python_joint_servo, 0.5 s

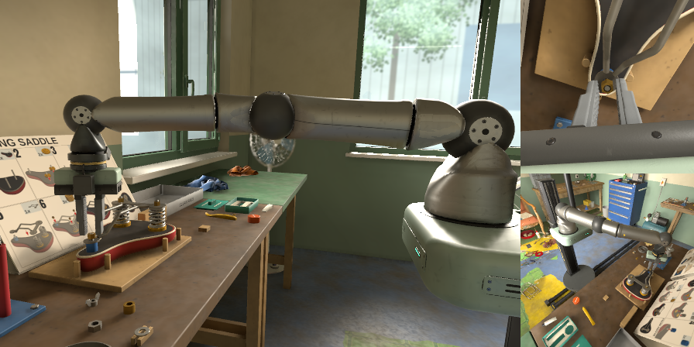R joints 2 86 77 32 -77 87 -88, 754 163 95, 0 0 -100, -90 -44 0, 18. Torso joints 542. Base. Camera 270 707 313, 24 -96 -15, -97 -25 3
arm.servo_j([0.036, 1.499, 1.339, 0.552, -1.337, 1.512, -1.530])
arm.gripper.move(0.018)
torso.move(0.542)
base.move(0.000, 0.000, 0.000)

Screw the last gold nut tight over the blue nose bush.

arm.servo_j([0.032, 1.540, 1.442, 0.533, -1.444, 1.536, -2.490])
torso.move(0.549)
